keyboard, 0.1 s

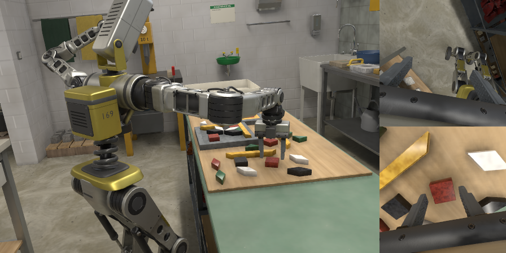R 251 458 1030, 0 100 0, 94 0 -35, 60. L -399 189 1569, 0 100 0, 77 0 -64, 110. Base. Camera 1368, -2 31 95, 100 8 0

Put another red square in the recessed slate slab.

R> d1 f1
